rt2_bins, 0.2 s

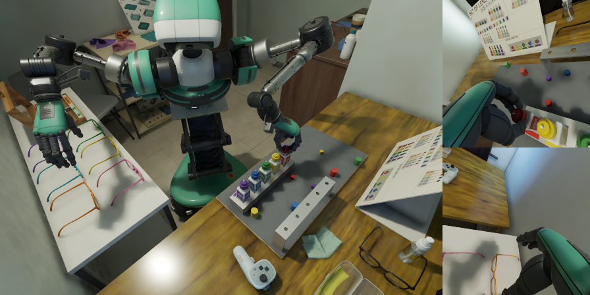R 444 -399 276, 0 0 -100, 100 0 0, 96, tips 15 -12 123, 21 106 124, 4 106 125, -13 107 122, -28 104 102. L 475 253 125, 0 -1 -100, -24 -97 1, 18, tips 16 -32 123, 24 -65 125, 6 -65 124, -10 -40 63, -21 -39 57. Base. Camera 987 -66 706, -70 12 -70, 22 97 -5

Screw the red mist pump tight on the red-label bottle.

0 128 128 128 128 128 128 0 128 128 128 128 128 128 128 128 128 128 128 128 128 128 128 128 128 128 128 129 46 245 128 124 126 128 132 126 128 131 126 128 128 127 129 128 127 128 128 128
